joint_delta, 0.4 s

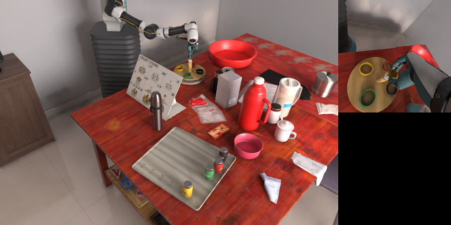R joints 63 18 46 48 -109 -85, 597 -298 191, 0 0 -100, 8 100 0, 23, tips 15 27 124, 24 64 125, 6 65 126, -10 43 56, -22 42 51. Torso joints 341. Base. Camera 538 -2105 1124, -4 77 -64, 100 5 0

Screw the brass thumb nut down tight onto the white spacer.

R497496478489523479485t501510498i499495498m500495498r500499500l501499501 B500500500
